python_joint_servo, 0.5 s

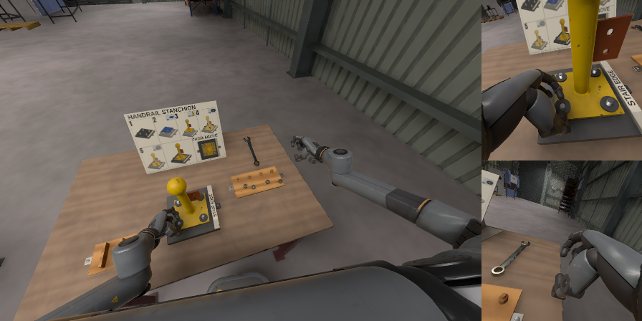R joints 7 69 -37 92 -24 -3 116, 606 -334 969, 38 37 -85, 92 -10 37, 20, tips 17 21 107, 26 72 109, 6 44 75, -13 40 66. L joints -17 69 -47 131 -19 -46 118, 369 195 894, 13 -41 -90, -91 -40 5, 13, tips 17 -25 108, 26 -65 110, 6 -45 63, -14 -43 57. Torso joints 774. Base. Camera 126 -11 1525, 63 -9 -77, -14 -99 0
right.servo_j([0.116, 1.202, -0.643, 1.606, -0.422, -0.048, 2.023])
right.gripper.move(0.020)
right.move_thumb(0.017, 0.021, 0.107)
right.move_index(0.026, 0.072, 0.109)
right.move_middle(0.006, 0.044, 0.075)
right.move_ring(-0.013, 0.040, 0.066)
left.servo_j([-0.294, 1.206, -0.828, 2.286, -0.326, -0.795, 2.061])
left.gripper.move(0.013)
left.move_thumb(0.017, -0.025, 0.108)
left.move_index(0.026, -0.065, 0.110)
left.move_middle(0.006, -0.045, 0.063)
left.move_ring(-0.014, -0.043, 0.057)
torso.move(0.774)
base.move(0.000, 0.000, 0.000)

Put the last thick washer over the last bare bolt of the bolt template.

right.move_middle(0.006, 0.044, 0.074)
left.servo_j([-0.293, 1.182, -0.835, 2.255, -0.343, -0.781, 2.061])
left.gripper.move(0.000)
left.move_thumb(0.018, -0.030, 0.105)
left.move_index(0.025, -0.058, 0.106)
left.move_ring(-0.013, -0.042, 0.057)
